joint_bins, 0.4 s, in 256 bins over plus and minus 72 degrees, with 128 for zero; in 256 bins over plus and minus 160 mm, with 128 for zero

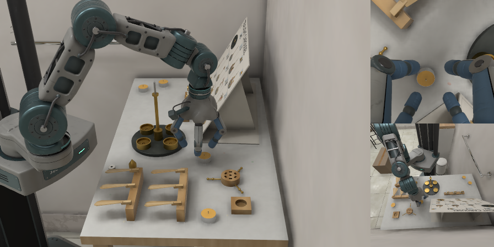R joints 16 -64 27 97 -6 58 -68, 474 264 65, -6 1 -100, -50 86 4, 59, tips 0 -39 157, 39 0 158, 0 39 157, -39 0 157. Torso joints 577. Base. Camera 1058 -693 803, -47 72 -52, 85 53 -3

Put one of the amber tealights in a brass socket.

125 132 132 122 128 130 127 94 128 128 128 128 128 128 128 128 128 128 128 128 128 128 128 128
